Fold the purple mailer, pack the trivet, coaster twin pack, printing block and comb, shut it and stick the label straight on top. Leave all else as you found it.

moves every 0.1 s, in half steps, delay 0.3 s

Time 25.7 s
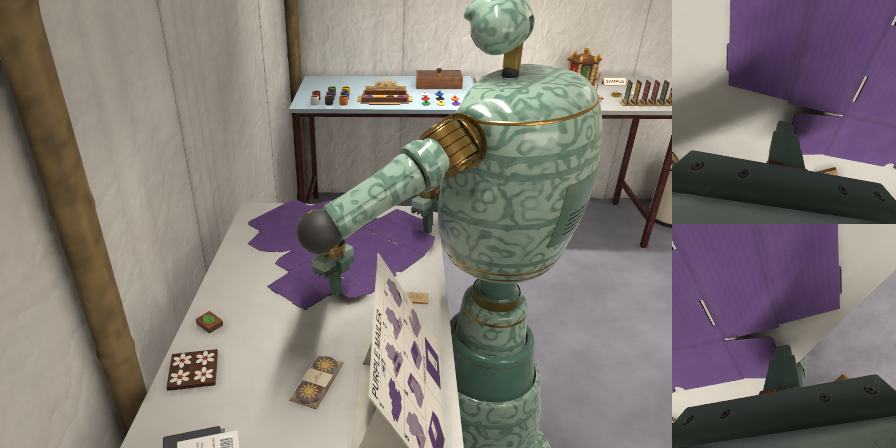C532 R563743630504600497569500573000e619673672 L491743555503600495569502573000e485658492

R464476461 L538476540
R459486456 L543488545
R457494455 L543496545
R459494456 L543496545
R461500456 L545502545
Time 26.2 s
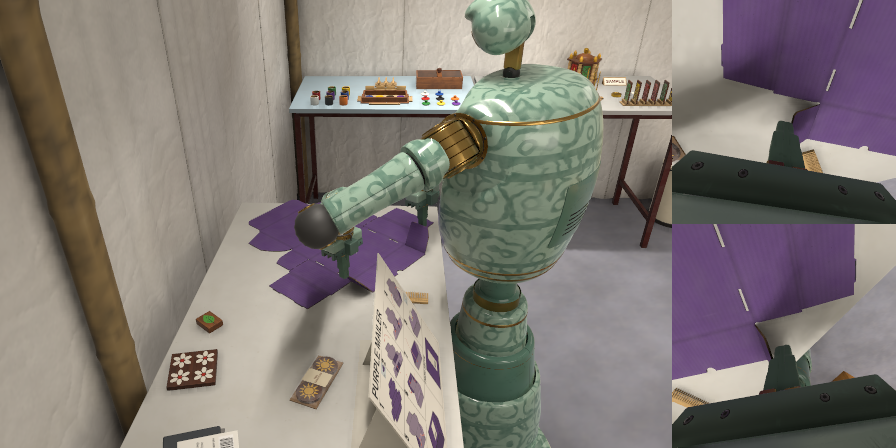C532 R555737621504600496569500573000e609671670 L499736564503600495569501573000e484659498

R460510458 L542512541
R462524460 L537524537
R467532466 L532532532e509524541
R475540474 L527540525
R484544482 L518544519
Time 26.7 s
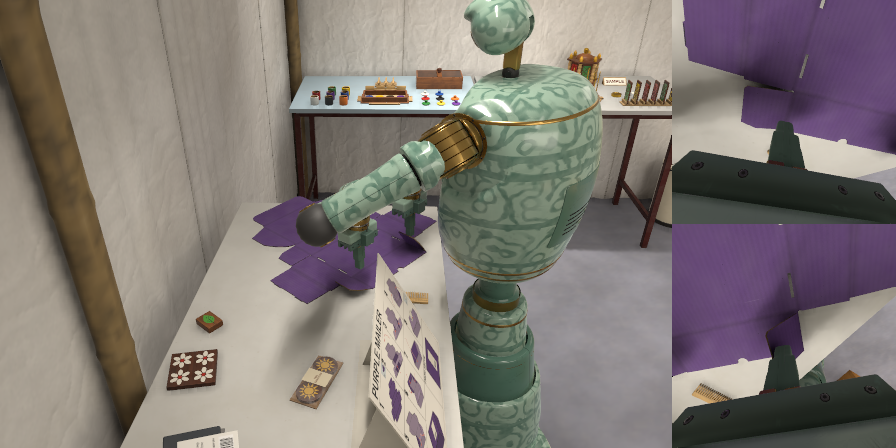C532 R545740610504600496569500573000e596674661 L509739575504600496569501573000e484665510

R492546490 L510546511
R497542495 L505540505
R500526500 L500524500
R503508503 L499502498
R512480511 L488468489
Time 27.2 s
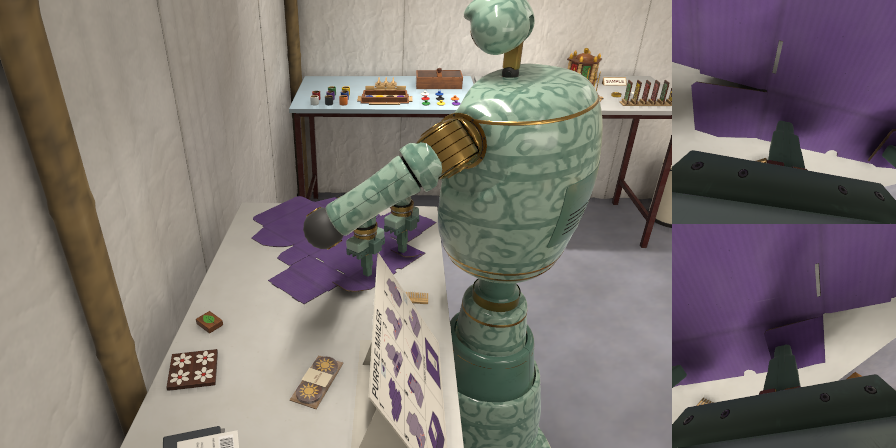C532 R541750607504600496569500573000e594679653 L512750578504600496568501573000e487672516

R525448526 L474438478
R543436545 L459434458
R556448560 L445446444
R549468579 L425468450
R530486591 L412488465
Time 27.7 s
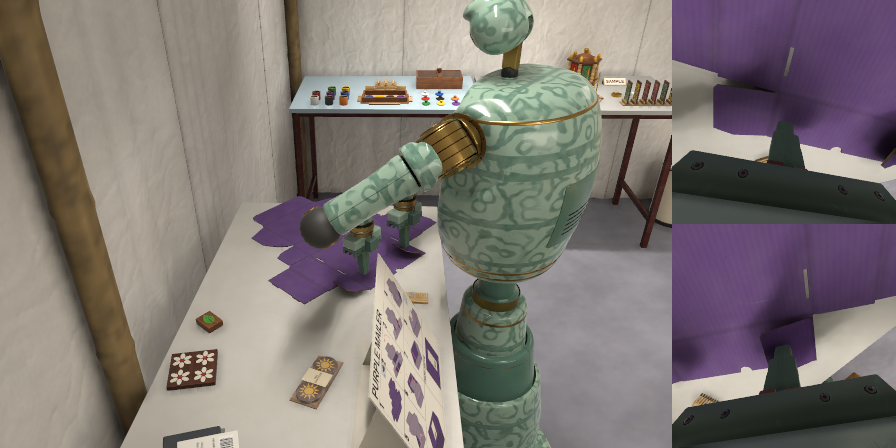C532 R546742612503600496569501573000e598675661 L508741573503600496569500573000e484666509

R510496599502500499500 L402500488500500500500
R491500601504500501500 L400502508501500502500
R470504596505500505500 L401504528504500507500
R453506590508500508500 L408506542508500510500
R443508585510500511500 L414508554511500513500
